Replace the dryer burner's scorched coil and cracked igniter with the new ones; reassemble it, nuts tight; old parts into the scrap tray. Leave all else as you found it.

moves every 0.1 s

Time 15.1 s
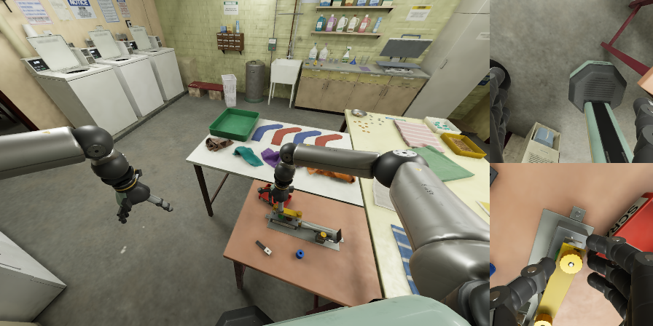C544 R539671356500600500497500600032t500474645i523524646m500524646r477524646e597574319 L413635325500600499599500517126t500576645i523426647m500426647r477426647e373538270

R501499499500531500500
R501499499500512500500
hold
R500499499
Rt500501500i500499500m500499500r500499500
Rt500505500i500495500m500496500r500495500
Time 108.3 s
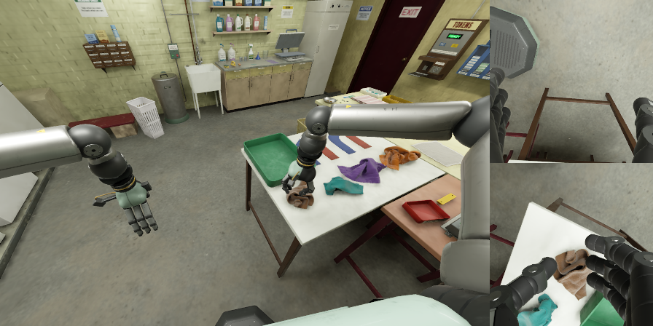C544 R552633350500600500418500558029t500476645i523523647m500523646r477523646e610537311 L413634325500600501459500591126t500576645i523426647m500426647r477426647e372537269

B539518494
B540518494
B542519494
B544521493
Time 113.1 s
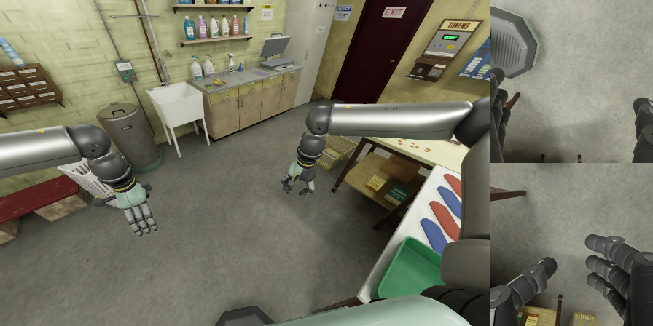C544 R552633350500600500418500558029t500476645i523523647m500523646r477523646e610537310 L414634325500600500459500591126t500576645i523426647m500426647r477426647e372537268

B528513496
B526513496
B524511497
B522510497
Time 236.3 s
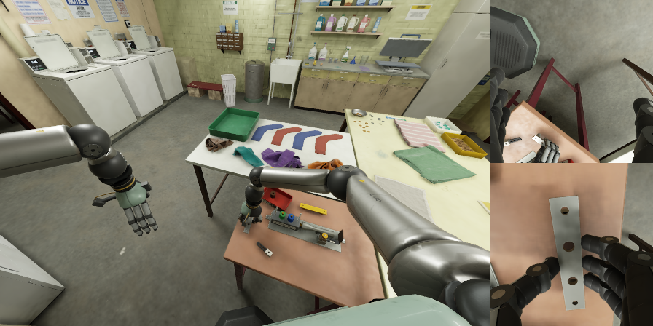C544 R508694350495600502405494532021t500480645i523518647m500518646r477519646e573590321 L414633325500600501459500591126t500576645i523426647m500426647r477426647e373537269

Rt500509497i500495499m500495499r500496499
R501495499
R501490499
R500486499i500495498
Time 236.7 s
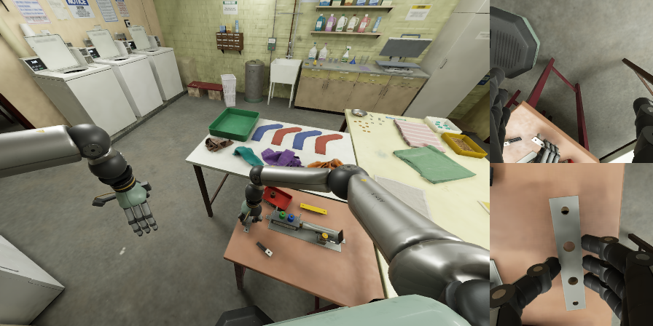C544 R508691349494600502405494532020t500481644i523518647m500518647r477519646e574589322 L414634325500600501459500591126t500576645i523426647m500426647r477426647e373537269

R500486499
R501490499
R501495499
hold
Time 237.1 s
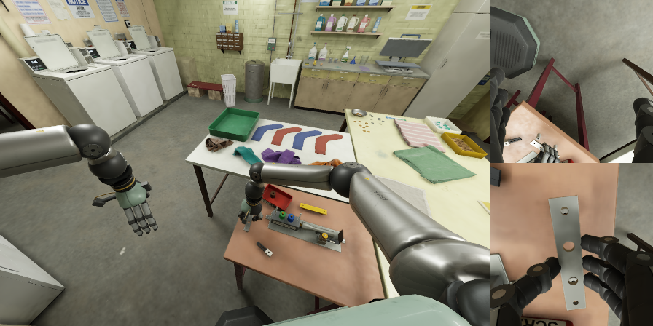C544 R508688350494600502405494532020t500481644i523517647m500518647r477519646e574587322 L414633325500600501459500591126t500576645i523426647m500426647r477426647e373537269

hold
R504489499500497500500e503491503
R508479498500494500500
R511474499500491500500
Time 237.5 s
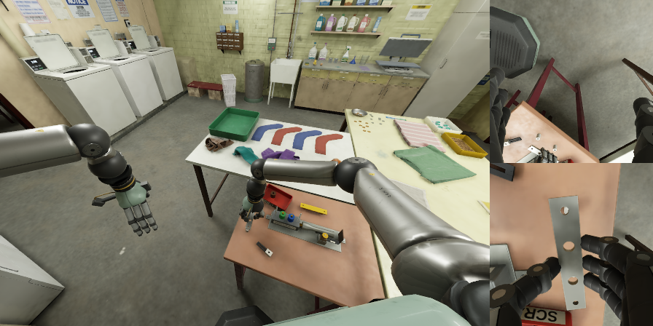C544 R510682349494600502404494526020t500481644i523517647m500518647r477519646e577584323 L414633325500600501459500591126t500576645i523426647m500426647r477426647e373537268

R512473499500488500500
R516466500500484500500
R520461499500480500500e520467502
R528464499500473500500e524463500
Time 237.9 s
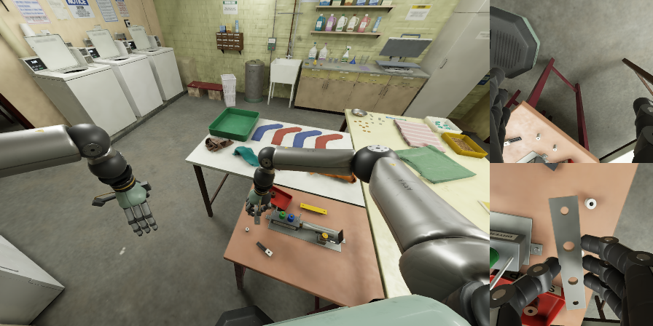C544 R517668349494600501400494500020t500481644i523517647m500518647r477519646e584574324 L414633325500600500458500591126t500576645i523426647m500426647r477426647e372537268

R536473499500466500500e527469496
R543485499499459500500
R547493500499454500500
R546497500500454500500
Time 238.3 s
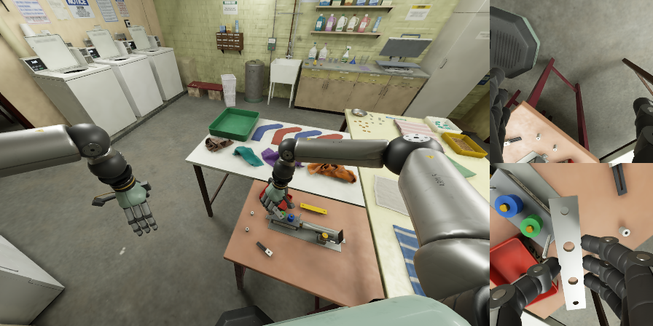C544 R535662350495600496419494441020t500481644i523517647m500518647r477519646e597564320 L414633325500600501459500591126t500576645i523426647m500426647r477426647e372537269

R543498500500457500500
R536500499500460500500e516489491
R528503499500465500500
R520508499500477499500
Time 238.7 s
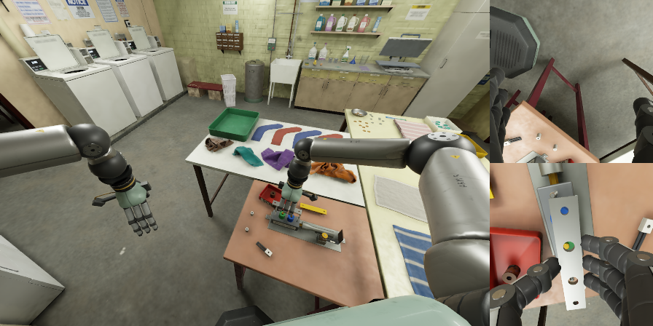C544 R550663350497600494462493408020t500481644i523517647m500518647r477519646e605560316 L413633325500600501459500591126t500576645i523426647m500426647r477426647e372537269

R514512499500491499500
R507509499
Ri500496499m500494498
hold
hold
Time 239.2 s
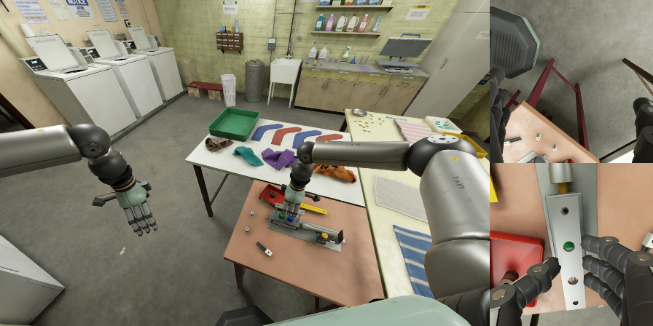C544 R552667350498600494466494406020t500481644i523518647m500518647r477519646e606561315 L414633325500600500459500591126t500576645i523426647m500426647r477426647e372537269

hold
hold
R499500499
hold
R499499498
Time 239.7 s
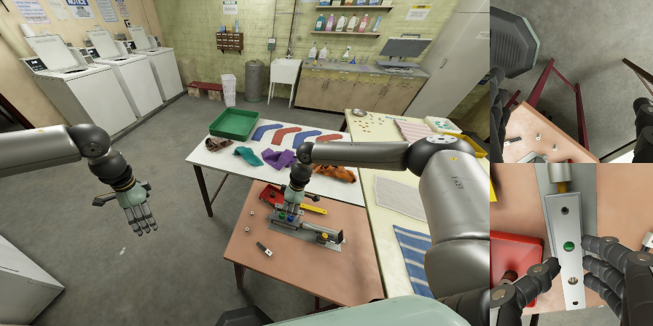C544 R552667350498600494466494406020t500481644i523518647m500518647r477519646e606561316 L413633325500600501458500591126t500576645i523426647m500426647r477426647e372537269

hold
hold
R501502499
R501506499500499500500
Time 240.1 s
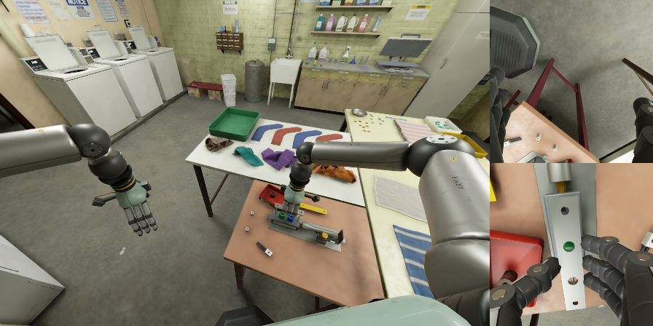C544 R552667350498600494466494406020t500481644i523518647m500518647r477519646e606561316 L414633325500600501459500591126t500576645i523426647m500426647r477426647e372537269

R500510499
R500513499
R500515499
R501517499
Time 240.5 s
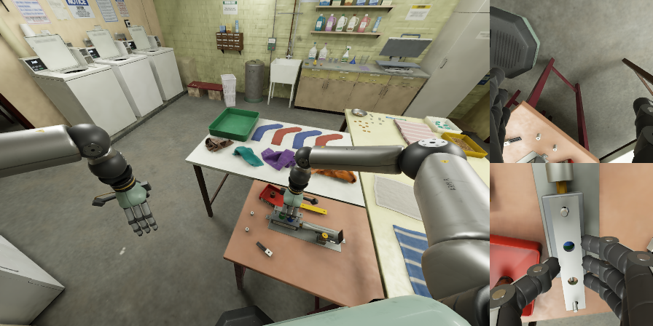C544 R552673350498600494467493406020t500481644i523518647m500518647r477518646e605564316 L414633325500600501458500591126t500576645i523426647m500426647r477426647e372537269

R500517499
R500515498
R500509499
hold
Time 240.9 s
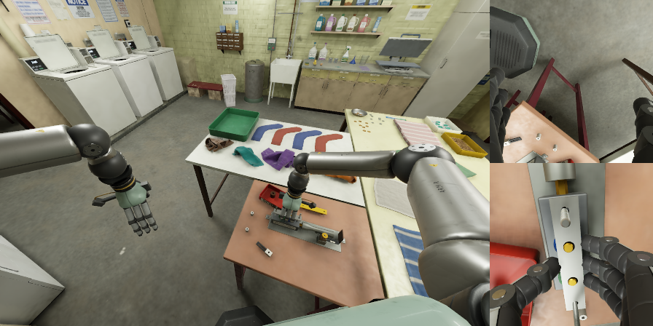C544 R552680350498600494467493406020t500481644i523518647m500518647r477518646e603568317 L414633325500600501459500591126t500576645i523426647m500426647r477426647e372537269

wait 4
R501499499
hold
hold
Rt500506498i500497499m500495498r500498499
R501500499501499500500t500502500i500499500m500498500r500499500
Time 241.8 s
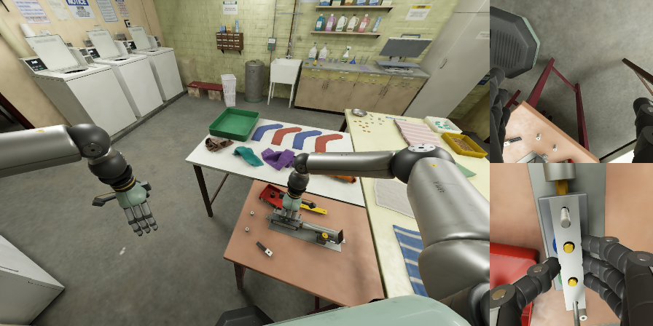C544 R552680350498600494467494406020t500480644i523518647m500518647r477519646e603568317 L414633325500600501458500591126t500576645i523426647m500426647r477426647e372537269

Rt500499500i500501500m500501500r500501500
R501499499500501500500
Rt500499500i500501500m500501500r500501500
R500497499t500499500i500501500m500501500r500501500
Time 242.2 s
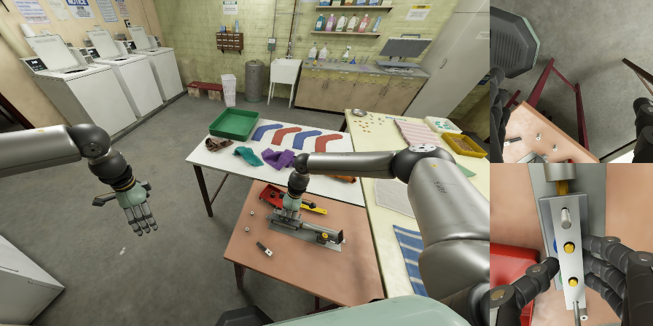C544 R552680350498600494466494406023t500479645i523519647m500519647r477520647e604568316 L414633325500600501459500591126t500576645i523426647m500426647r477426647e372537269

R500486499t500497500i500503500m500503500r500503500
R500472499t500496500i500504500m500504500r500504500
R499464499i500504500m500504500r500503500e504481500
R496463500e501480501
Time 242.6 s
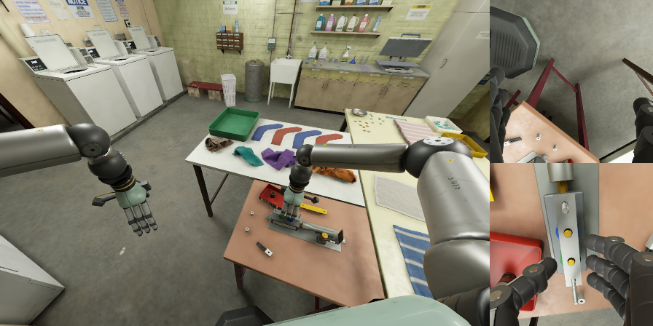C544 R552668350498600494466494406030t500475645i523523647m500523647r477523647e606562316 L413633325500600501459500591126t500576645i523426647m500426647r477426647e372537269

R487474502500502500500
R477484505500504500500t500499500
R468495507500506500500
R463499509500507500500
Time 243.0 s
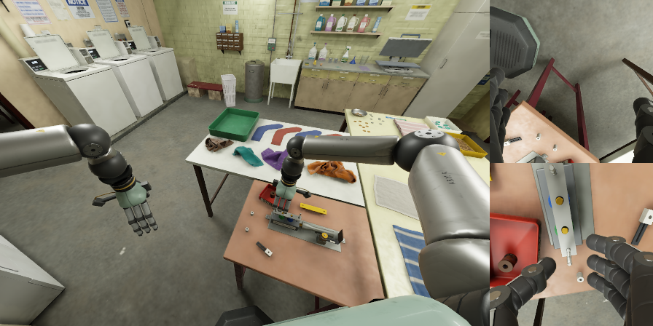C544 R541662353497600495460494409032t500475645i523524647m500524647r477524647e600560319 L413633325500600501458500591126t500576645i523426647m500426647r477426647e372537269

R456503510500508500500
R453508511500509500500
R457521509500508500500
R464533508500507500500
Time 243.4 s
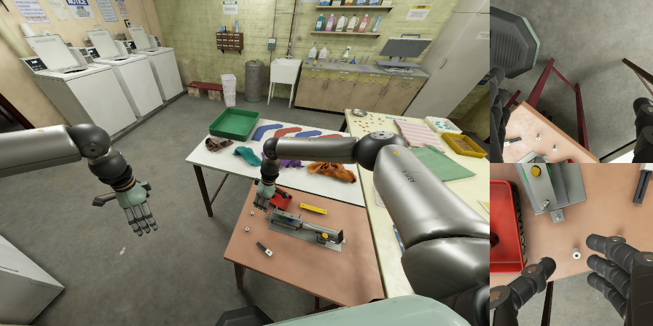C544 R522669357497600494449494414032t500474645i523524647m500524647r477524647e583565326 L414633325500600501459500591126t500576645i523426647m500426647r477426647e373537269

R472542507500505500500e460525505
R477545505501504500500e462527502
R482539504501503500500e467525499
R487528502501503501500
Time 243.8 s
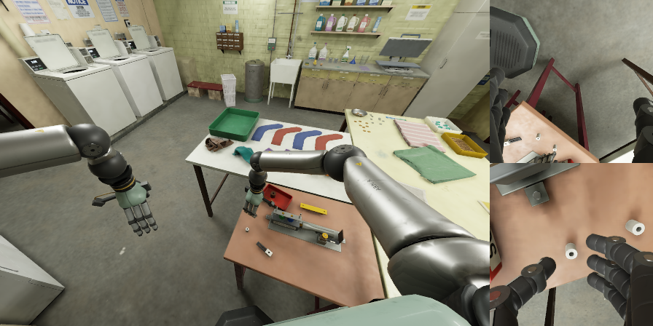C544 R512687360497600494444494417032t500474645i523524647m500524647r477524647e568576326 L414633325500600501459500591126t500576645i523426647m500426647r477426647e373537268

R494515501
R499505499
R501499499
hold
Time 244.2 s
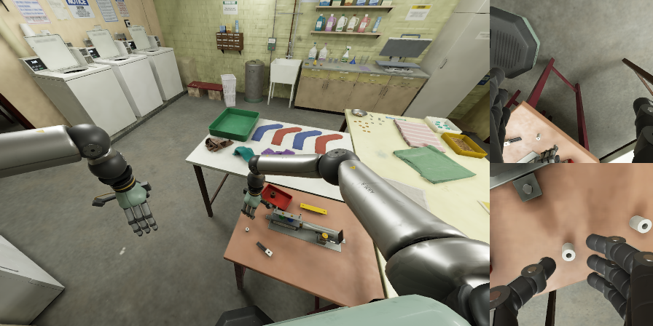C544 R511689360496600495443494418032t500474645i523524647m500524647r477524647e565579326 L414633325500600501459500591126t500576645i523426647m500426647r477426647e372537269

hold
hold
R501505499
R501512499
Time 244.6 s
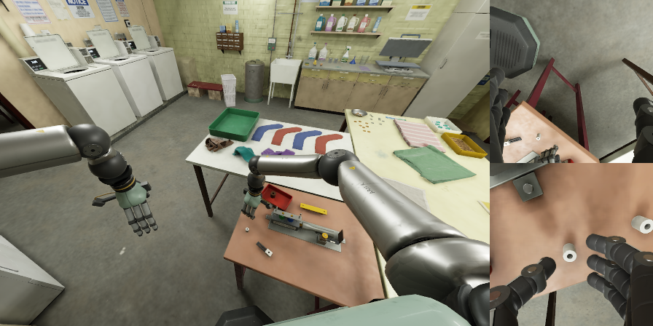C544 R511691360496600495443494418032t500474645i523524647m500524647r477524647e565579326 L414633325500600501458500591126t500576645i523426647m500426647r477426647e373537269

R501514499
R501512500
R501507500
hold
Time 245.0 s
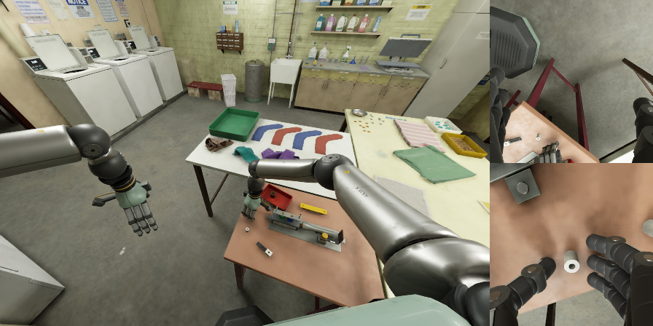C544 R511696361496600495443494418032t500474645i523524647m500524647r477524647e563582325 L414633325500600501459500591126t500576645i523426647m500426647r477426647e373537269

hold
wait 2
R502499498
hold
hold
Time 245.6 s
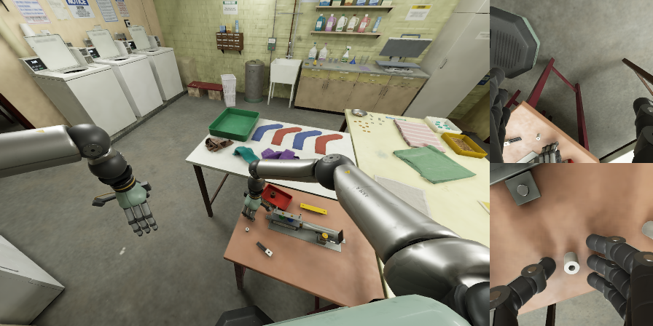C544 R511695360496600495443494418032t500474645i523524647m500524647r477524647e563582325 L414633325500600501459500591126t500576645i523426647m500426647r477426647e373537269

hold
Rt500504500i500495500m500495500r500496500
Rt500507500i500492500m500492500r500493500
Rt500510500i500489500m500489500r500490500
Rt500505500i500494500m500494500r500495500
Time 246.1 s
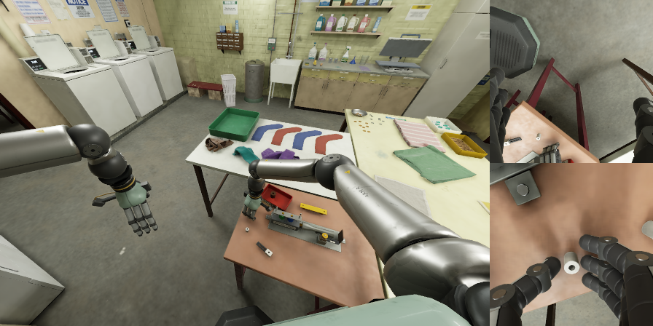C544 R511695360496600495443494418017t500481645i523516647m500516647r477516647e563582325 L414633325500600501459500591126t500576645i523426647m500426647r477426647e373537269

Rt500505500i500494500m500494500r500495500
Rt500501499i500498499m500498499r500499499
Rt500504499i500497499m500497499r500498500
Rt500505498r500498499
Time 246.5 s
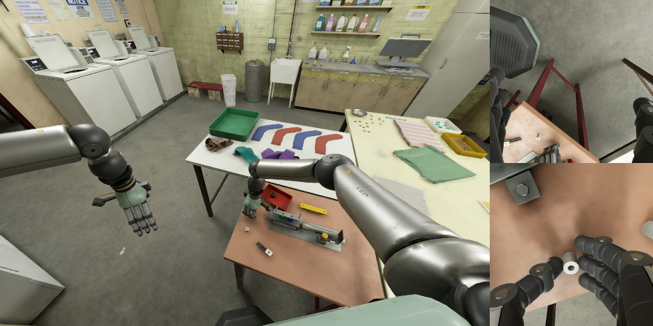C544 R511695360496600495443494418013t500483645i523512646m500514647r477514646e563582325 L414633325500600501459500591126t500576645i523426647m500426647r477426647e373537269

R501497499t500503499r500499500
R501493499m500497499
R501488499m500496499
R501485499
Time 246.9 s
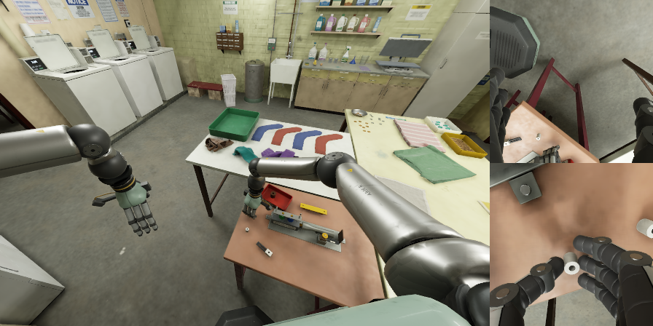C544 R511692360496600495443494418013t500484644i523511646m500514647r477513646e564581325 L414633325500600501459500591126t500576645i523426647m500426647r477426647e373537269

R501487499
hold
Rr500499500
hold
hold
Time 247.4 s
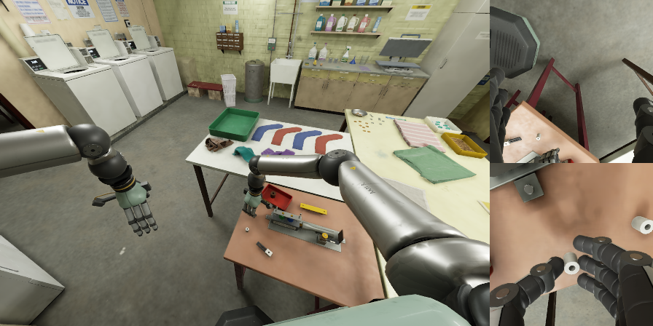C544 R511690360496600495443494418013t500484644i523511646m500514647r477512646e565579326 L414633325500600501458500591126t500576645i523426647m500426647r477426647e373537269

R507487497500499500500t500503500i500499500
R514473495500498500500
R520461494500497500500t500503499m500495498
R525455492500497500500t500504499i500499500r500499500
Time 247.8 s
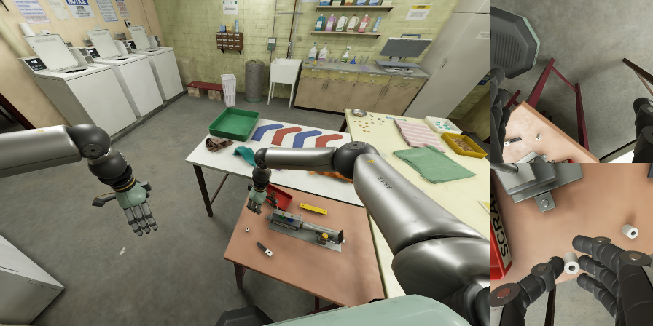C544 R518678359497600495446494416012t500484645i523510646m500514647r477512646e574573326 L414633325500600501459500591126t500576645i523426647m500426647r477426647e373537268

R528456491500497500500m500494498e532471498
R531460490499496500500t500505498i500498499
R539471488499494500500r500499499
R546483487499493500500
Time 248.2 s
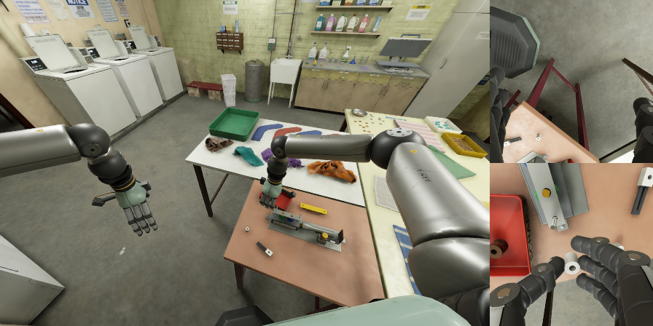C544 R533663354497600495452494412012t500485645i523509645m500514647r477511646e590562324 L414633325500600501459500591126t500576645i523426647m500426647r477426647e373537269

R551492485500492500500
R551496485500492500500
R548498485500493500500
R541497487500494500500e528493482
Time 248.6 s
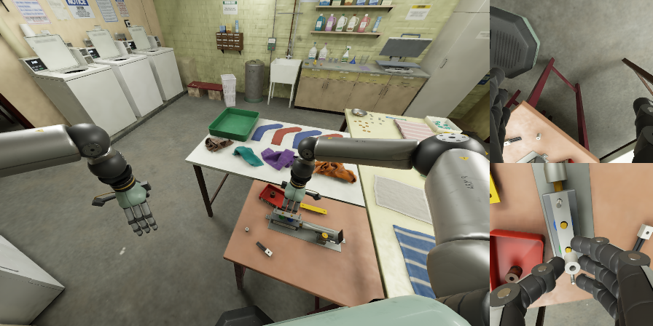C544 R553661349497600495462494408012t500485645i523509645m500514647r477511645e608559314 L413633325500600501458500591126t500576645i523426647m500426647r477426647e372537269

R533498490499495500500
R526501492499496499500
R520506493500497499500
R515509495
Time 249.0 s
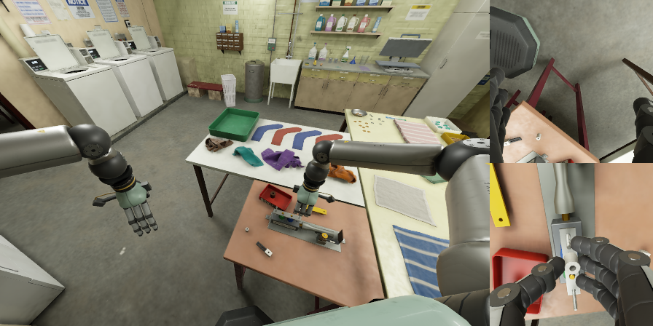C544 R564663346498600494467494406012t500485645i523509645m500514647r477511645e616558308 L413634325500600500458500591126t500576645i523426647m500426647r477426647e372537269

R508506497500499500500
R502502498
hold
hold
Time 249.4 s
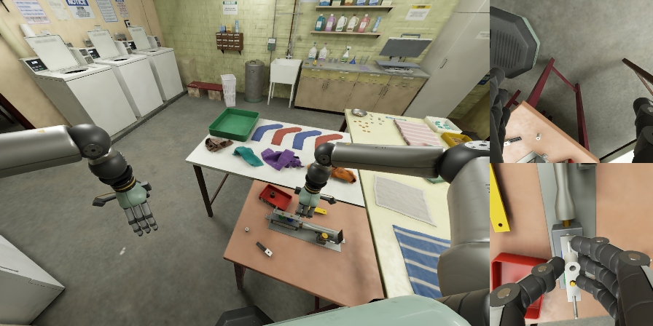C544 R565665346498600494468494406012t500485645i523509645m500514647r477511645e617559308 L413634325500600501459500591126t500576645i523426647m500426647r477426647e372537269

hold
R500499499
R500499499
R499499499
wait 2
